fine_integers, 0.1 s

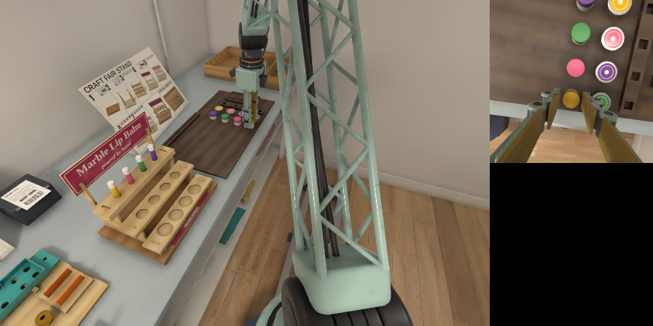R 731 -405 847, 0 0 -100, 50 -87 0, 44. Base. Head -38 44. Camera 45 160 1443, 57 -44 -70, -61 -79 0
73143,-40547,84709,-30327,-8079,22,4397,0,0,0,-6613,7689

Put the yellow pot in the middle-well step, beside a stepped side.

73136,-40551,84759,-30337,-8080,5,397,-4,-3,2,-6605,7689
